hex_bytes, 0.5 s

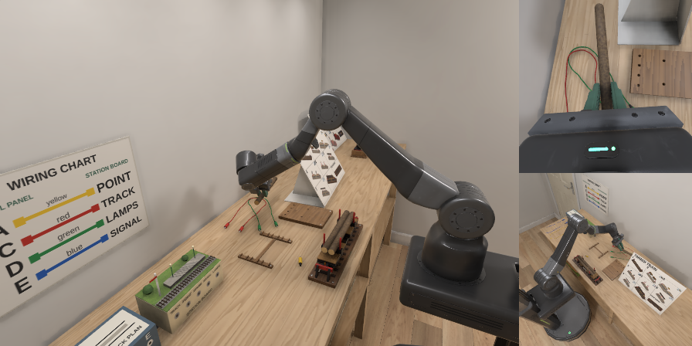R -20 543 1108, 21 81 55, 94 -1 -35, 20. Base. Camera 651, -2 38 93, 100 6 0

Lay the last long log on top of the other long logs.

68BB4C66C7C2805863FFF800800800
